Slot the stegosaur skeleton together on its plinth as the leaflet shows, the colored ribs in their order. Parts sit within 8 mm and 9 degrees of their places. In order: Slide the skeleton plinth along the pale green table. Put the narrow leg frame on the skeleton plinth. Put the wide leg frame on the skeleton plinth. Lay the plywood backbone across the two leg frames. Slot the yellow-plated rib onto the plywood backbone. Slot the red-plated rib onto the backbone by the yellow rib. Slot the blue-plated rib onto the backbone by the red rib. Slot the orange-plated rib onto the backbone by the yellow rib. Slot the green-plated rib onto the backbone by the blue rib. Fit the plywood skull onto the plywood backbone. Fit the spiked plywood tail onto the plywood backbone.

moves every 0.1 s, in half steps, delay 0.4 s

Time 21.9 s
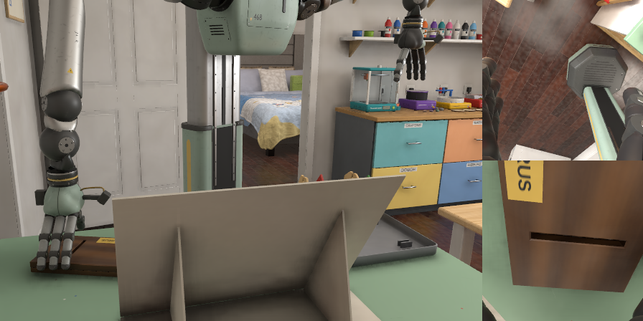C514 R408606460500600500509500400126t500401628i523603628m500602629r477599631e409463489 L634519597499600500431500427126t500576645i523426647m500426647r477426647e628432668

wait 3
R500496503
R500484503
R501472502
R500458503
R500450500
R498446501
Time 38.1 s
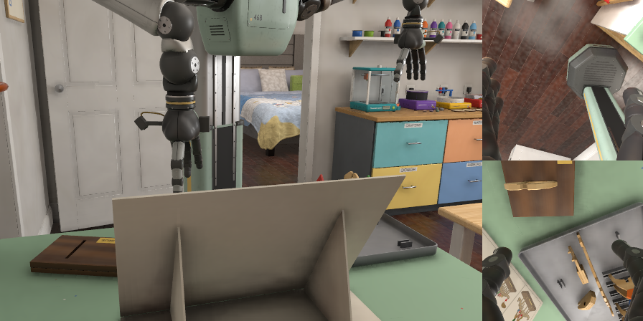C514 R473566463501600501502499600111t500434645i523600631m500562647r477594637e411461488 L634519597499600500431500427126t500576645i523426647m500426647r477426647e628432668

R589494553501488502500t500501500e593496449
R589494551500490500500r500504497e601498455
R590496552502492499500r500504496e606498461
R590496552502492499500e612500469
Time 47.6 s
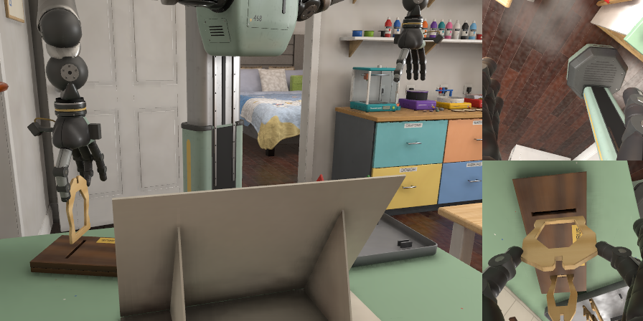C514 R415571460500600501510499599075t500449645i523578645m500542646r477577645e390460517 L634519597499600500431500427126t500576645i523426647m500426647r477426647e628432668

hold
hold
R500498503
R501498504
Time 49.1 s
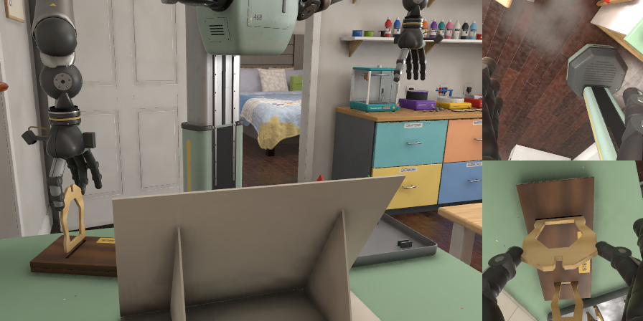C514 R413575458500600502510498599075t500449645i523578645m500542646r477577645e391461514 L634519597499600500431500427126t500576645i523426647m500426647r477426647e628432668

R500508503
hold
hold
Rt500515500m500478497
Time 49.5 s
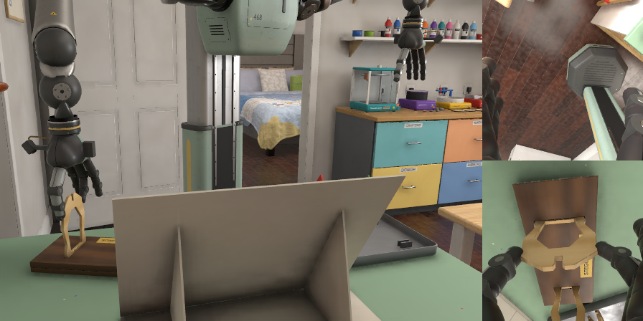C514 R413580458501600502510498599075t500449645i523578645m500542646r477577645e392461512 L634519597499600500431500427126t500576645i523426647m500426647r477426647e628432668

Rt500505500m500493500
Rt500499500m500501500
hold
Rt500499500
Rm500501500
Rt500499500i500502499r500502499
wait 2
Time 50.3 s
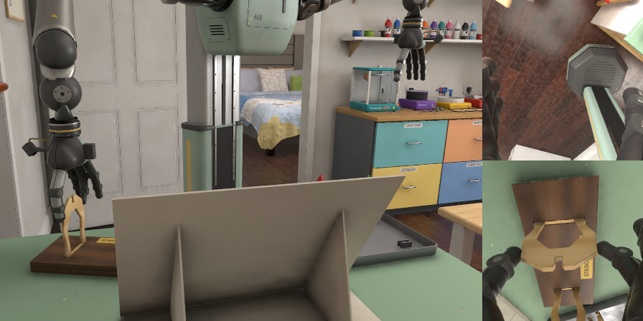C514 R413580458501600501510498599080t500447645i523578645m500544647r477577645e393461511 L634519597499600500431500427126t500576645i523426647m500426647r477426647e628432668

Rt500499501m500502501
Rt500493502i500499501m500509502r500499501
Rt500487502i500496502m500514502r500497502
Rt500482500i500495502m500523500r500495502
Rt500487499m500517499
Rt500490498i500497501m500514498r500497501
Rm500508498
hold
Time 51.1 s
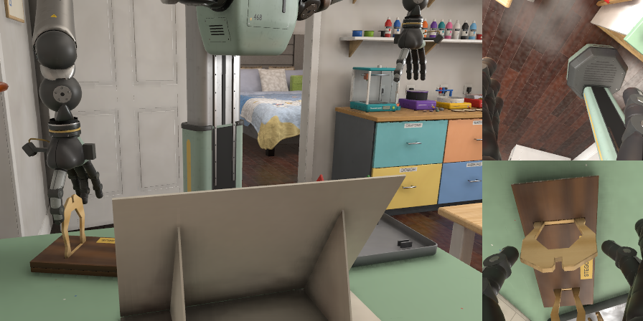C514 R413581458501600502510498599095t500440646i523579645m500552648r477578645e393462511 L634519597499600500431500427126t500576645i523426647m500426647r477426647e628432668

hold
Rm500501500
hold
R500490503t500504500i500496500m500496500r500496500
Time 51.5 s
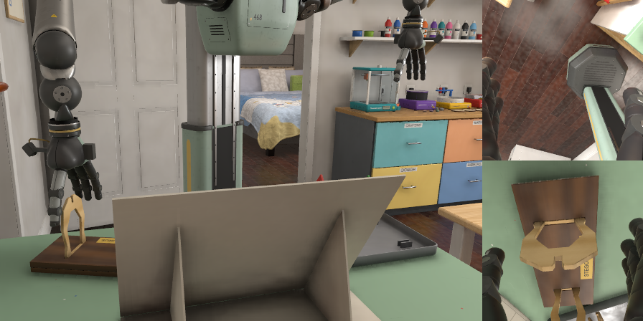C514 R413581458501600502510498599126t500426645i523574647m500571647r477574646e393462511 L634519597499600500431500427126t500576645i523426647m500426647r477426647e628432668

R498474501t500508500i500493500m500492500r500493500
R501464502t500511500i500490500m500489500r500490500e492500515
R508464504500502500500t500511500i500490500m500489500r500489500
R522464508500512500500t500509500i500489500m500489500r500489500
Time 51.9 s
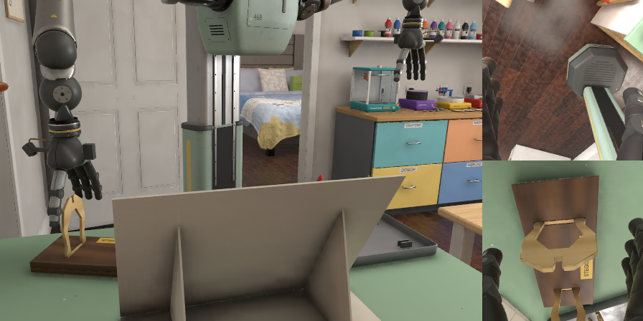C514 R413581458501600502510498599126t500424645i523574647m500574646r477574646e393462511 L634519597499600500431500427126t500576645i523426647m500426647r477426647e628432668

R539464512502530499500t500508500i500489500m500489500r500489500
R557464515503548497500t500506500i500490500m500489500r500489500
R572464518503558497500t500506500i500490500m500489500r500489500e500512503
R582466520503562497500t500506500i500489500m500488500r500488500
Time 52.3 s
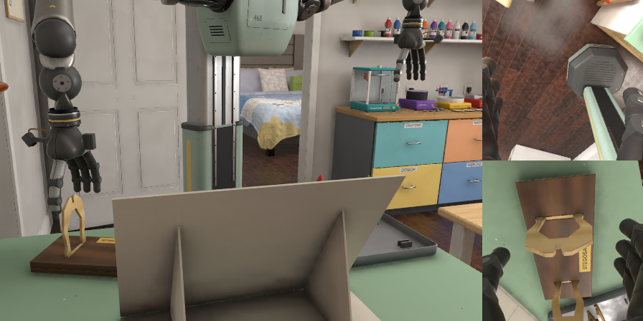C514 R414574458502600501511498599111t500435645i523564647m500563647r477564647e391461514 L634519597499600500431500427126t500576645i523426647m500426647r477426647e628432668

R586470522503564497500t500508500i500489500m500488500r500488500e509494480
R589474522504566499500t500509500i500489500m500488500r500488500
R592480522506566498500t500510500i500489500m500488500r500488500
R593484521505564496500t500510500i500489500m500488500r500488500
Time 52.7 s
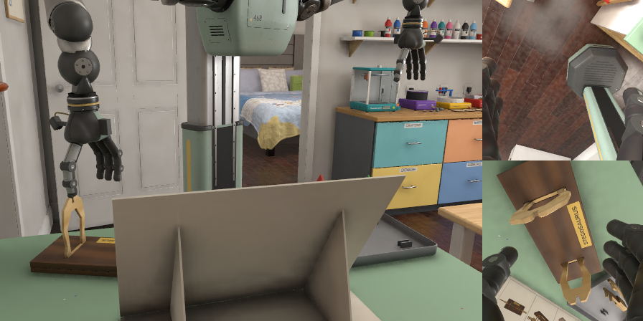C514 R426567460503600502541497591090t500442645i523552647m500550647r477551647e390462516 L634519597499600500431500427126t500576645i523426647m500426647r477426647e628432668

R592490522506566498500t500510500i500489500m500495500r500495500
R589494522506564498500t500510500i500495500m500495500r500495500
R593496521506566498500t500510500i500495500r500497500
R590500521507566496500t500510500
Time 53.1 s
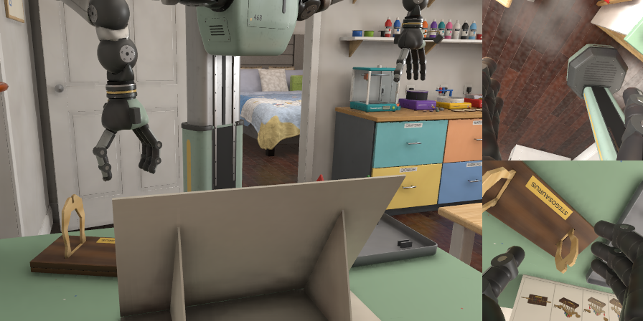C514 R445561465505600503579494561068t500450645i523539647m500536647r477537647e393461510 L634519597499600500431500427126t500576645i523426647m500426647r477426647e628432668

R590504521507566496500t500502499i500497499
R588510521509564498500t500506498i500495499m500496499r500496499
R586512519509564498500t500503500i500500499m500500499r500499500
R586516519509566498500t500503500i500499500m500499500r500499500
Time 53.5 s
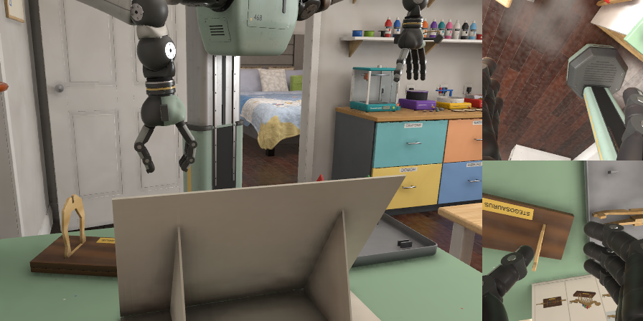C514 R465560470508600504598492517051t500461646i523530647m500529647r477530647e400462500 L634519597499600500431500427126t500576645i523426647m500426647r477426647e628432668

R585520518509566498500t500507499i500498500m500497500r500497500
R582524517509564498500t500502500i500501500m500501500r500501500e576496444
R581528519509566498500e584494448
R575532515509564498500e582504458
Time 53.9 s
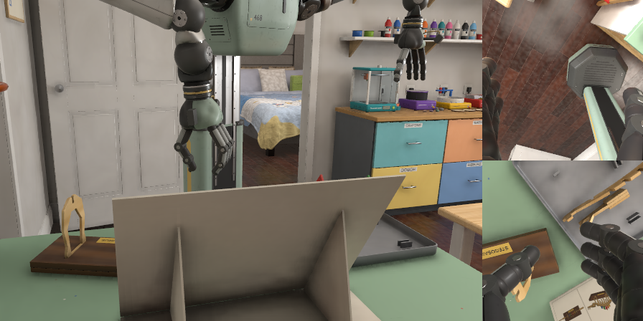C514 R484562474511599505595491469042t500467644i523526646m500527646r477527646e411461487 L634519597499600500431500427126t500576645i523426647m500426647r477426647e628432668

R572538515510564499500
R564540514510556499500
R554540512507542499500
R538538508503526497500
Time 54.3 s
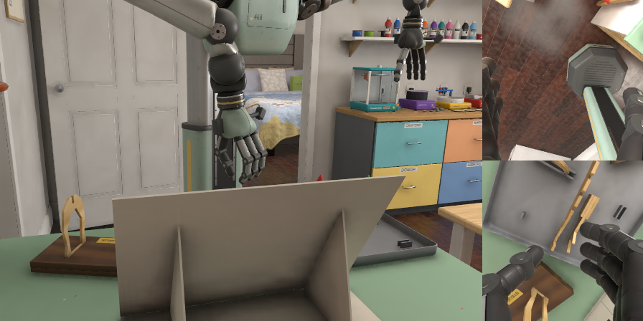C514 R502568478513599506569495428039t500470645i523527646m500527646r477527647e428460476 L634519597499600500431500427126t500576645i523426647m500426647r477426647e628432668

R521534506
R507524505
R500510503500500500500
hold
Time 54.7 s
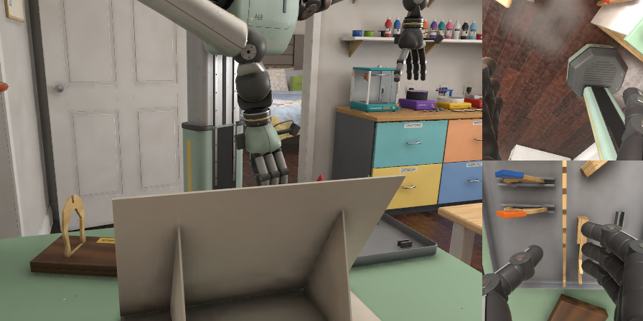C514 R517577480515599507535501406040t500470645i523528646m500528646r477528647e444464469 L634519597499600500431500427126t500576645i523426647m500426647r477426647e628432668

hold
hold
hold
hold
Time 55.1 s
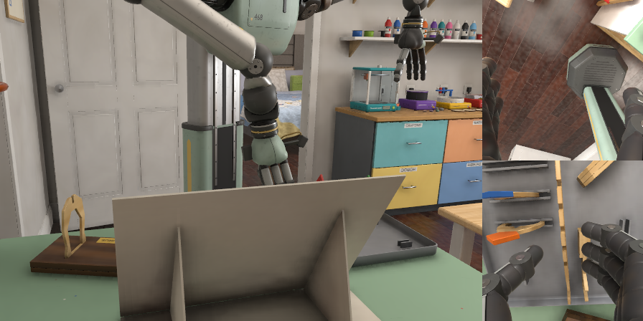C514 R520583481516599506531501405040t500470645i523528646m500528646r477528647e448467468 L634519598499600500431500427126t500576645i523426647m500426647r477426647e628432668

R497498500
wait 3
R501510502t500503500i500497500m500497500r500496500
R504524502t500505500i500496500m500496500r500495500
R504534502499500498500i500496500r500495500
R504540502t500505500i500496500m500496500r500495500
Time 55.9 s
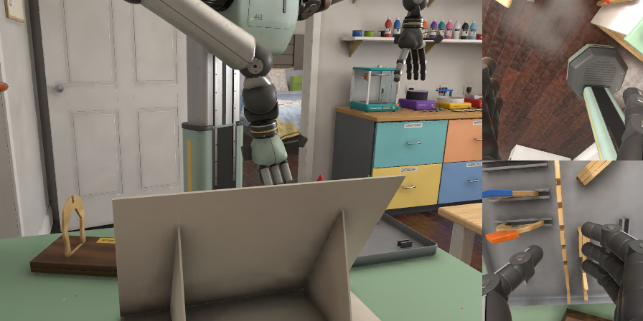C514 R520582481516599506531501405040t500470645i523528646m500528646r477528647e448467468 L634519598499600500431500427126t500576645i523426647m500426647r477426647e628432668

R504540502t500504500i500496500m500496500r500495500e518528500
R505534503t500504500i500496500m500496500r500495500e517528502
R503528503t500504500i500496500m500496500r500495500e517522502
R503522503t500504500i500496500m500496500r500495500
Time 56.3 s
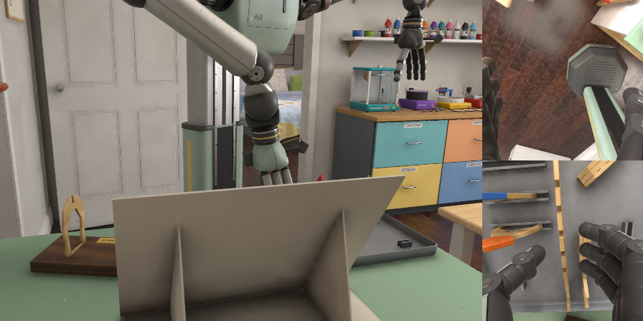C514 R520587481516598506531501405034t500473645i523525646m500525646r477524647e450469468 L634519598499600500431500427126t500576645i523426647m500426647r477426647e628432668

R501512502t500504500i500496500m500496500r500495500
Rt500504500i500496500m500496500r500495500
Rt500504500i500496500m500496500r500495500
Rt500504500i500496500m500496500r500495500
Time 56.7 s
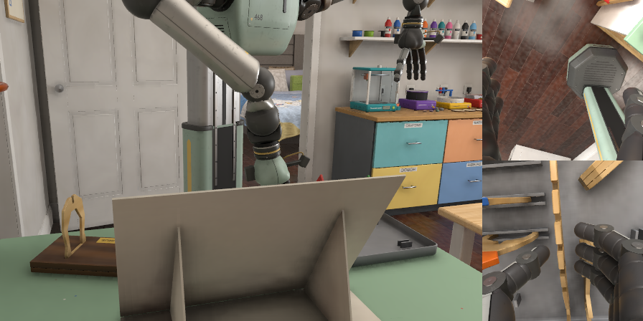C514 R522595481516598506531501405026t500478645i523520646m500521646r477519647e453474468 L634519597499600500431500427126t500576645i523426647m500426647r477426647e628432668

Rt500504500i500496500m500496500r500495500
Rt500504500i500496500m500496500r500495500
Rt500504500i500496500m500496500r500495499
Rt500504500i500496500m500496500r500495499
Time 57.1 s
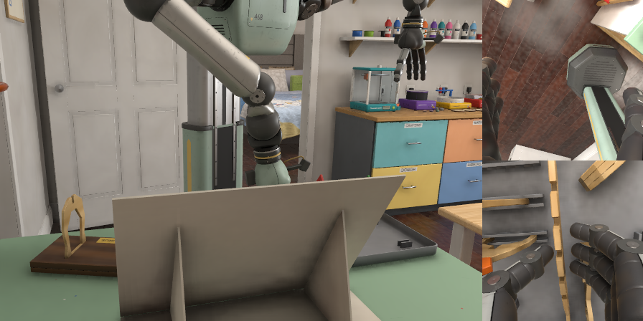C514 R522597481517598506531501405017t500482645i523516646m500516646r477513647e454475468 L634519598499600500431500427126t500576645i523426647m500426647r477426647e628432668

Rt500499500i500496500m500496500r500499500
Rt500499500i500496500m500496500
Ri500501500m500496500
Ri500501500m500496500
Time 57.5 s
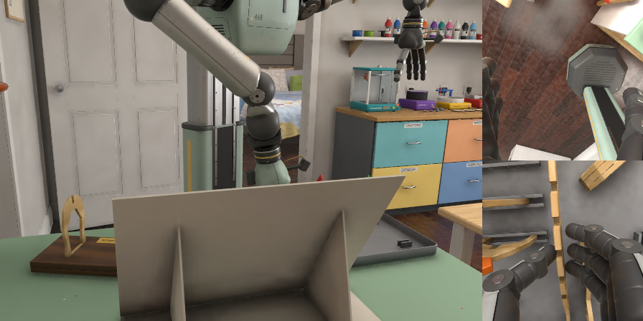C514 R522597481517598506531501405009t500486645i523512646m500512646r477508647e454475468 L634519598499600500431500427126t500576645i523426647m500426647r477426647e628432668

R498496501t500504499i500498499m500499500r500498499
R498482501t500510496i500494498m500497498r500495498
R496464501t500515494i500491497m500494497r500492497
R487446497498502501500t500515493m500493496r500492497
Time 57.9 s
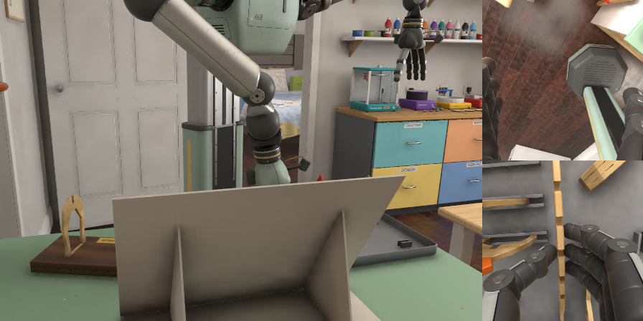C514 R522597481517598506531501405005t500485645i523509647m500508646r477507647e454475468 L634519598499600500431500427126t500576645i523426647m500426647r477426647e628432668

R474434493498504501500i500492497
R450426484497508500500m500493497r500492497
R428428479496512498500
R415430477496516498500
